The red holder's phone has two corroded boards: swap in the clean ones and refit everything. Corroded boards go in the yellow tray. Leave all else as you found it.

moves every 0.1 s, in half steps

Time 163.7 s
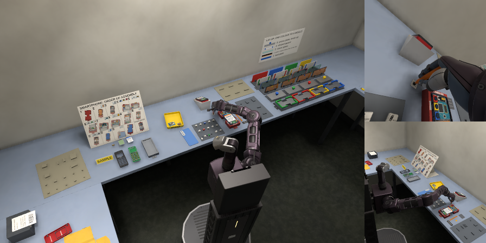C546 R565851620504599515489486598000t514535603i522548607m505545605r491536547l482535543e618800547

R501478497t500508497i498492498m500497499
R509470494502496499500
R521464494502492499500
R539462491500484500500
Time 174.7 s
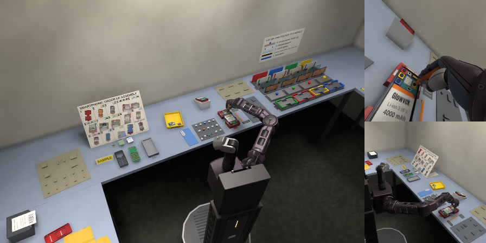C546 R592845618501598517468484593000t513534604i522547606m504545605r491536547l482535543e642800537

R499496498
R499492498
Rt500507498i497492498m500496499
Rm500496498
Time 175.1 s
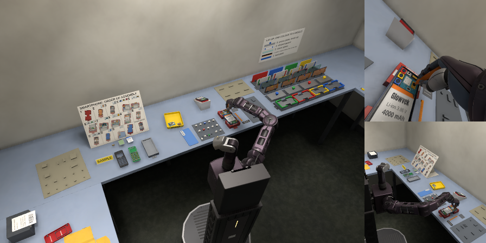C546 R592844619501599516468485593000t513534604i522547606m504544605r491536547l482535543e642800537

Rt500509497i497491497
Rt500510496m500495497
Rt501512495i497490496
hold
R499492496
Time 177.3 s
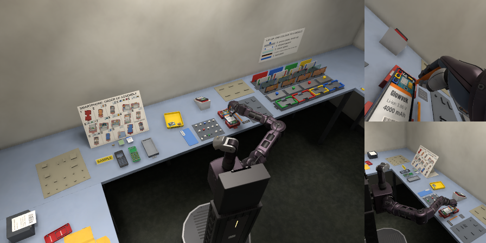C546 R596842615493591540470460586000t513533604i522547606m505545606r491536547l482535543e655807531

R542504492479490491500
R551508493473488491500
R558512490471486492500
R554514489476488492500
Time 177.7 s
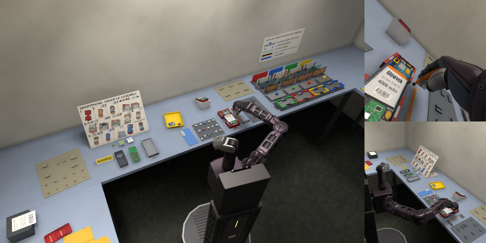C546 R606844613496597524461476589000t513534604i522547606m505545606r491536547l482535543e657806528

R543514489482490492500
R529514491490494495500t500509496m499496497
R520512492495498498500
R510506494
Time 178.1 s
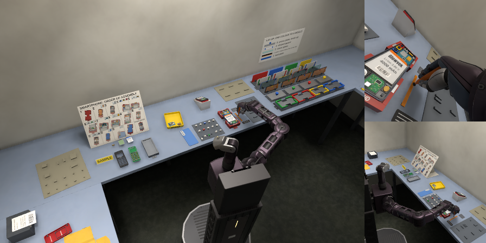C546 R613847612498599515456485589000t513534603i522547606m505545605r491536547l482535543e659808527

Rt500507498i497493498m500497499
hold
hold
Rt500508497
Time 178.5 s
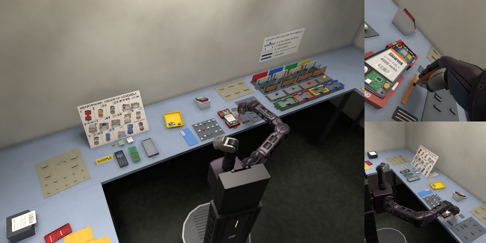C546 R614847611498599515456485589000t513534604i521548607m504545605r491536547l482535543e659808527

hold
hold
R499504498
R499508498
R497512499501500502500
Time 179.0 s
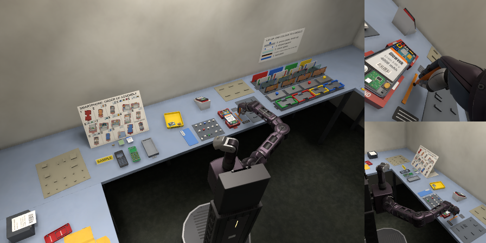C546 R614848611498599515456485589000t513534604i521548607m504545606r491536547l482535543e659808527

R497514499
R497514499
R499512498
R499508498
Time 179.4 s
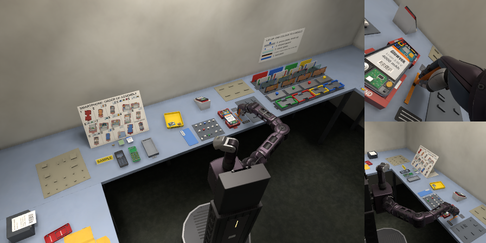C546 R613851612497599516457485589000t513534604i521548607m504545606r491536547l482535543e659809527

R499506498
R499506498
Rt500509497i498491497m500496498
R499500498t500511496i498490496m500495497
R499492498497500499500
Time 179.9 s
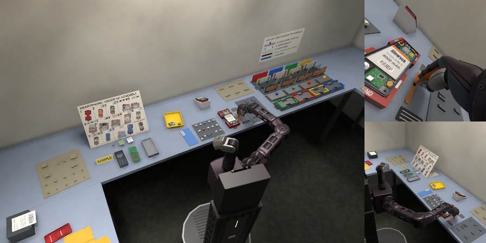C546 R613851611497599516457484589000t513534604i521547607m504545605r491536547l482535543e660809527

R499486498
R497478499t500508497i497494498m501497499
R492468497
R484460491t501507498i497492498m500495498
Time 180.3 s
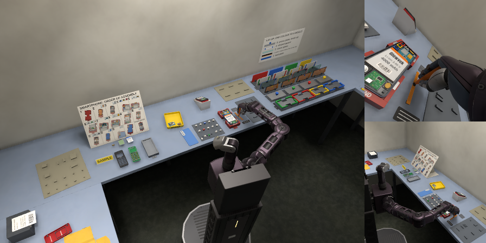C546 R613847611497599515457485589000t513534604i521548606m505546606r491536547l482535543e659808527

R462462481500502500500i497491497m500494497
R443468471
R431480467500504500500
R434490468t500510497
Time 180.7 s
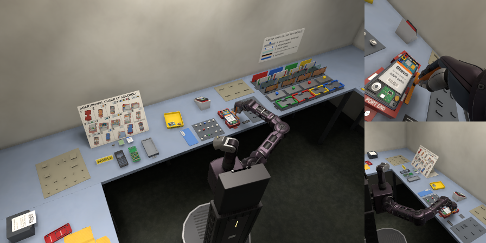C546 R604841607498599515458485590000t513533604i521547607m505544605r491536547l482535543e658805528

R450500477t500511495i497491496
R471504486t500512495i497490496m500494497e494492502
R486504493e497492499
hold
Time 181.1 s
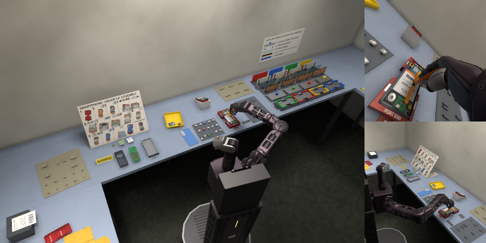C546 R597842604498599515459485590000t513533604i521547606m506544605r491536547l482535543e656803529

hold
hold
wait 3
R500502500
R501504502
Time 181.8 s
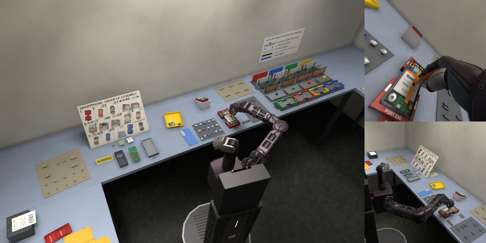C546 R597842604498599515459486590000t513533604i521547606m506544606r491536547l482535543e656803528

R501506502
R500508500
R499522498
R499532498
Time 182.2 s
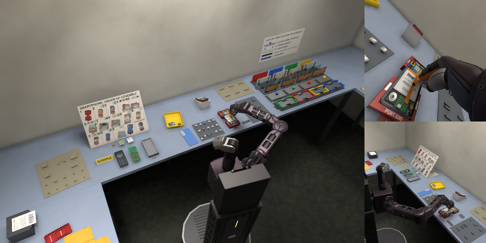C546 R597844604497599516459485590000t513533604i521547606m506544605r491536547l482535543e656804529

R499530498
Rt499511496i497491497
R498518501497500499500t501511496i497489496m499494497
R498508501
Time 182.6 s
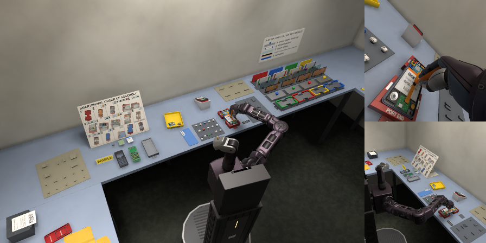C546 R597845604497599516459484590000t514534604i521547606m505544605r491536547l482535543e656805529

R498502501
R500496500
R500494500
R500492500
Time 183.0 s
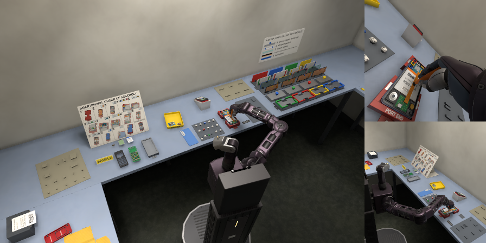C546 R597844604497599515459485590000t514533604i522547606m505544605r491536547l482535543e656804529

R497492499t500508497i497492497m500497498
Rm500496498
Rt500510497i497491497
Rt500512496i497490497m500495498
Rt500513495i497490496m500495497
R499496498
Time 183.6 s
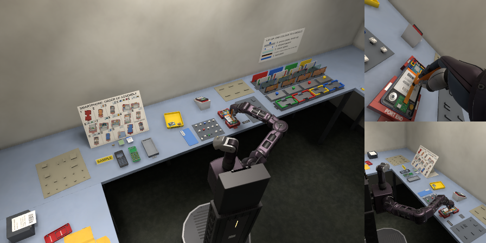C546 R597844604497599515459485590000t513533604i521547606m505544605r491536547l482535543e656804529

R499502498
R502506495508500503500
R504506488521500509500
R507506484533500513500t500511496i497491497
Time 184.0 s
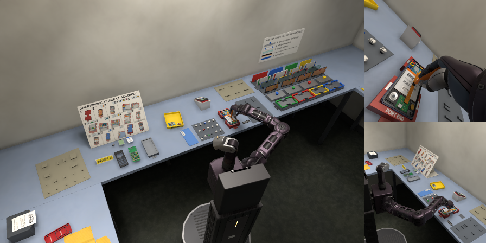C546 R598844603494597524459476588000t513533604i521547606m505544605r491536547l482535543e658806527

R506508483536500516500t500513495
R505508485529500514500t500512495i497490496
R501506491516500509500
R499502496
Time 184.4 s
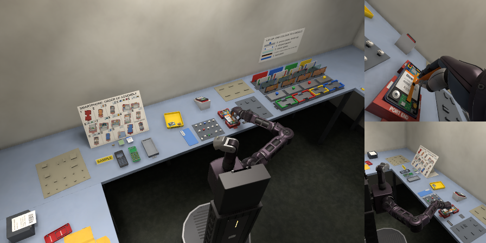C546 R598845602486591540462458582000t513533604i522547606m505544605r491536547l482535543e665813522

R497496497
R499490496t500510496i497491497
R499484498t500508497i497492497m500496498
R503484507
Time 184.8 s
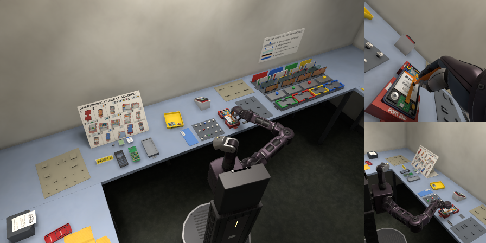C546 R599843602486591540462458582000t513533604i521547606m505544605r491536547l482535543e665812521

R507486523499500498500e493484505
R515496544491500495500t500509497
R520504567483498490500
R526510587478498487500t500510497
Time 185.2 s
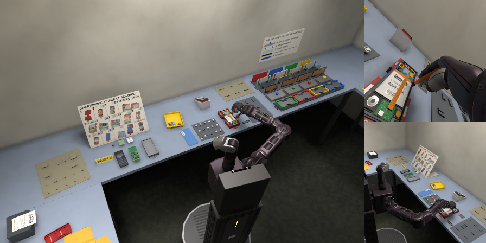C546 R602843612490594532459466585000t513533604i521547606m505544605r491536547l482535543e661808525

R529514596478498487500t500512496i497491497m499495498
R530516593480500488500t501513495i497490496m499494497
R526518582482500488500
R518516562486500491500i497489496
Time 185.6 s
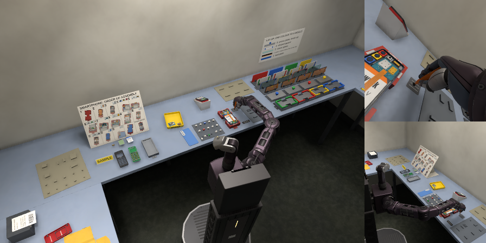C546 R608846629498598519457482588000t513534604i521547606m504544605r491536547l482535543e646807537

R511516539
R507512519
R505504507502500499500t500510496i497490497m500495497
Rt500508497i498491497m501496498
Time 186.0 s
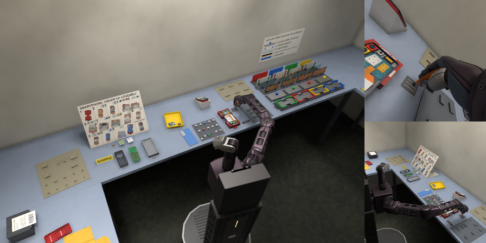C546 R609848633499599517456484589000t513533604i521547607m504544605r491536547l482535543e640809542

hold
hold
Ri497492497
hold
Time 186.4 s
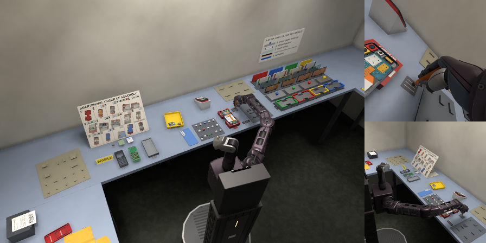C546 R609848633499599517456484589000t513533604i522547606m506544606r491536547l482535543e640809542

hold
R497502497
R497506497
R497510497
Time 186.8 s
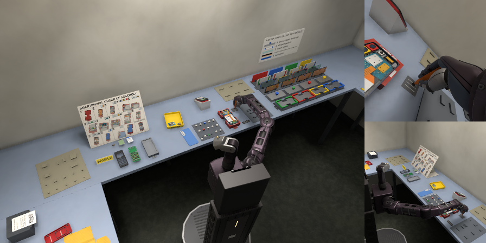C546 R609849633499599517457484589000t514533604i521547607m506544605r491536547l482535543e640810542

R499512498
R499512498500498500500
R499510498
R497508497
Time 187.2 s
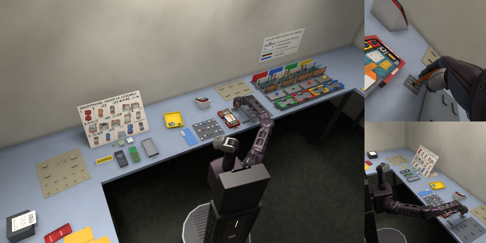C546 R609852633498599517456484588000t514533604i521547606m506544605r491536547l482535543e640811542

R497506497
hold
Rt500511496m499496497
R500498500t500512496i497491497m499495497
R499492498t500513495
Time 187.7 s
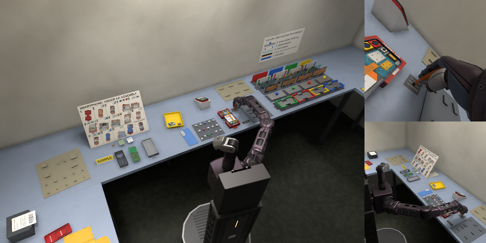C546 R609852633498598517456484588000t513533604i521547607m505544605r491536547l482535543e640811542

R499486498i497490496m500494497
R497478497t500509497i497491497m500496498
R493468494e497480497
R487462488
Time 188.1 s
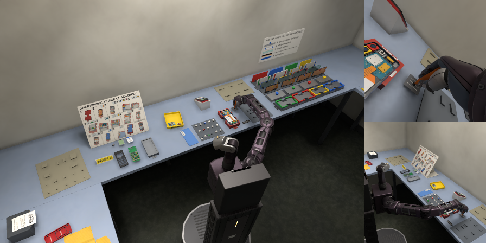C546 R609848633498599517456484588000t513533604i521548607m505544605r491536547l482535543e640809542

R473460474
R460464460
R445472448500498500500
R439482443t500510496
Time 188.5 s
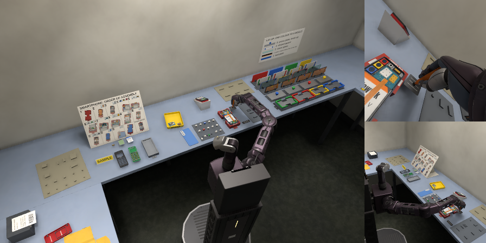C546 R602842626499598517455484588000t513533604i521548607m505544605r491536547l482535543e643803539

R440492446501498502500t500512495i498490496m500495497
R449500453t500513495m500494497e508480488
R466508468
R482510481
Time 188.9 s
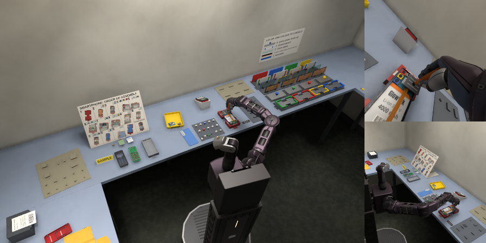C546 R592841617498598518455483588000t513533604i522547606m505544605r491536547l482535543e644799536

R493508492t500509497i497492498m500496498
hold
Ri497492497
hold
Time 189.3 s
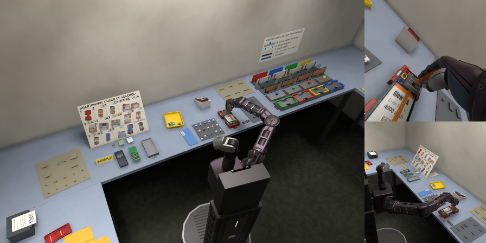C546 R591843617498598517455483588000t513533604i522547607m505544606r491536547l482535543e645800536

hold
hold
hold
R499500498499500498500
R499502498
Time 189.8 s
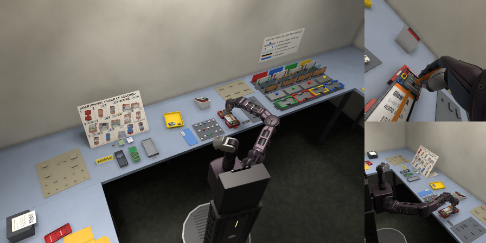C546 R591843617498599517455484588000t513533604i522547606m505544606r491536547l482535543e644800536

hold
R497502499
R497504499
R499508498
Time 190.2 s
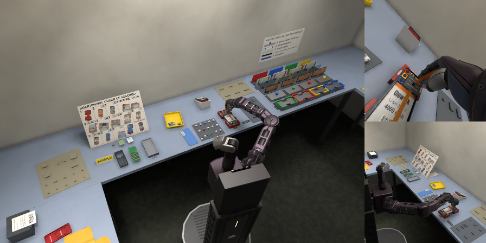C546 R591844617498599517455484588000t513533604i522547606m505544606r491536547l482535543e644800537

R499526496
R499542496e507528506
R499544498t500511496m500495497e507530506
Rt501511496i497491497
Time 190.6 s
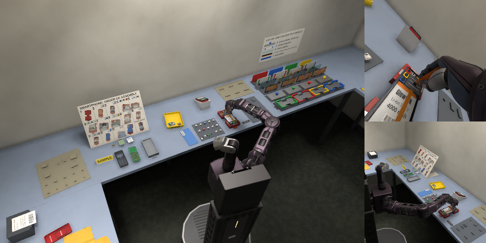C546 R591845616497598520455481587000t513533604i521547606m505544605r491536547l482535543e645803537

R501528502t501512496i497490497m499494497
R501516502i497490496
R499506503
R501498502t501512495m500494497
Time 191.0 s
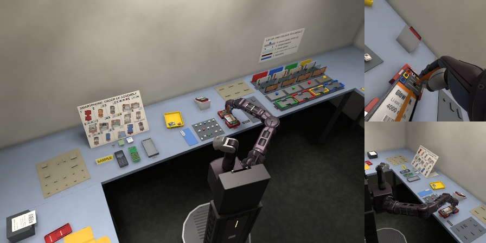C546 R591844616498598518455483588000t513533604i521546606m504544605r491536547l482535543e645803537

R501494502
R500492500
R499490498t500508497i497493497m500497498
Rt500510496i497492497m500496498
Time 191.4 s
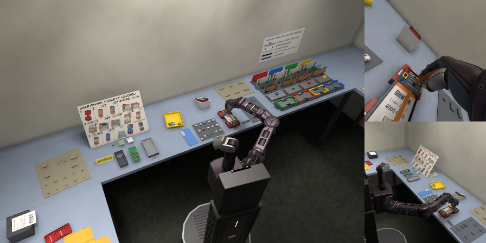C546 R591844617498599517455484588000t513533604i521547606m505544605r491536547l482535543e645802537

Rt501511496i497491497
Rt501513495m500495497
hold
R499496498
R499502498
R502504495508500503500
